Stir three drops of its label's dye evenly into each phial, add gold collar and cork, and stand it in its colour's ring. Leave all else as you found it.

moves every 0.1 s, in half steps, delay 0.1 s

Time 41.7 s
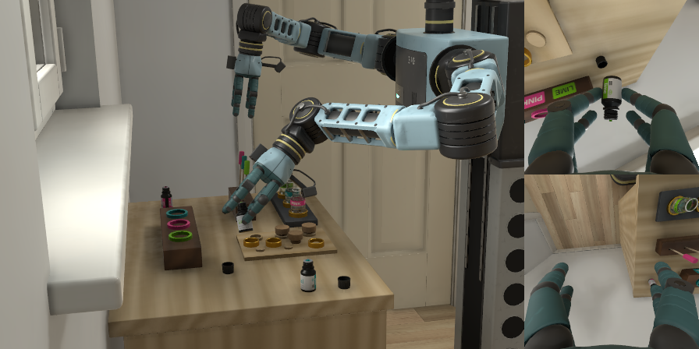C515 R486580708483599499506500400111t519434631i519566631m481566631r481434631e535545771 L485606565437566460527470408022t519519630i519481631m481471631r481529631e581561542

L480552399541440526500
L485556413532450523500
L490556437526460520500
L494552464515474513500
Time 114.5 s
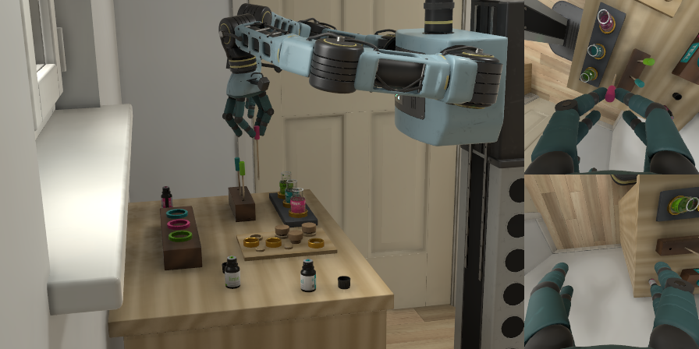C515 R486580708483599499506500400111t519434631i519566631m481566631r481434631e535545771 L489586662509599505414511449006t519510630i519488632m481476631r481524631e534543602

L458528544
L476518524
hold
hold
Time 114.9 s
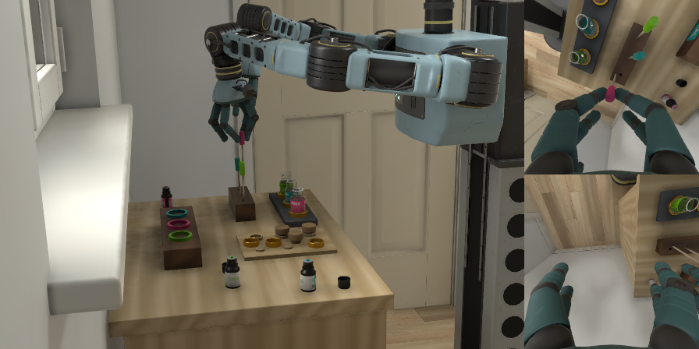C515 R486580708483599499506500400111t519434631i519566631m481566631r481434631e535545771 L483589668509599505414510449006t519510630i519488632m481476631r481524631e534544612

hold
hold
L502500498
L500502496
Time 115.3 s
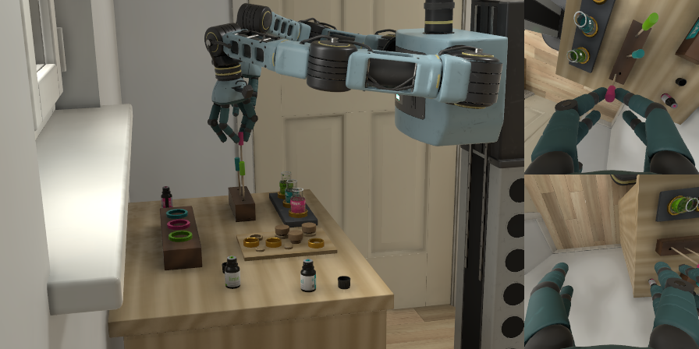C515 R486580708483599499506500400111t519434631i519566631m481566631r481434631e535545771 L483589668508600505414509449006t519510630i519488632m481476631r481524631e534544613

L495504494500498500500
L493504493
L491506493
L493508493
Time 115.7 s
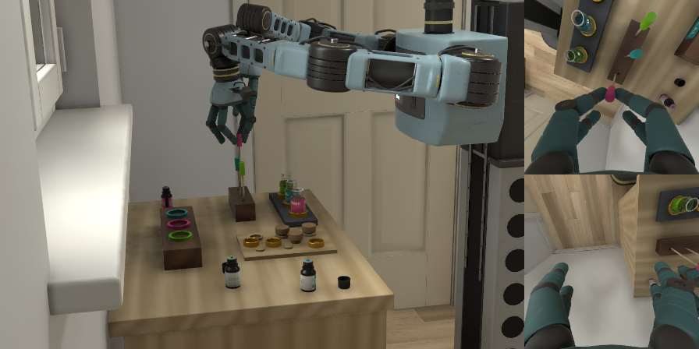C515 R486580708483599499506500400111t519434631i519566631m481566631r481434631e535545771 L481590668508600505415509449006t519510630i519488632m481476631r481524631e534545614

L495510494
L500510496
L502512498
L504512498
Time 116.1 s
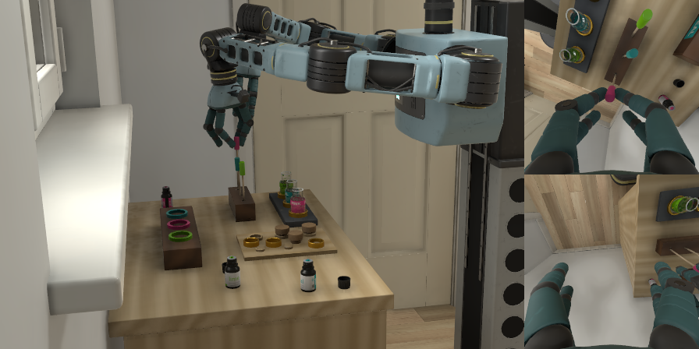C515 R486580708483599499506500400111t519434631i519566631m481566631r481434631e535545771 L480592667508600505415509449006t519510630i519488632m481476631r481524631e534546614

L504512498
L504512498
L504512498
L504514498
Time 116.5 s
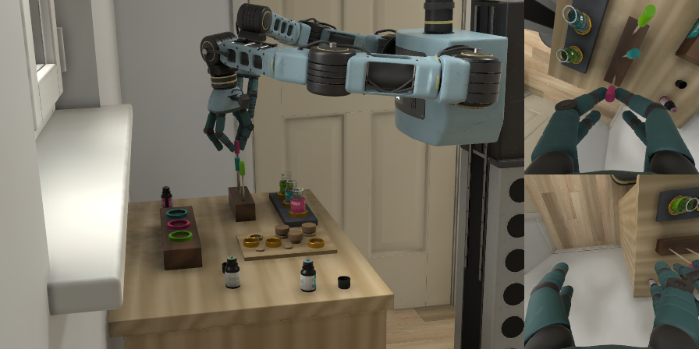C515 R486580708483599499506500400111t519434631i519566631m481566631r481434631e535545771 L480595667508600505415509449006t519510630i519488632m481476631r481524631e533547614

L504514498
L502514498
L502512498
L502512498
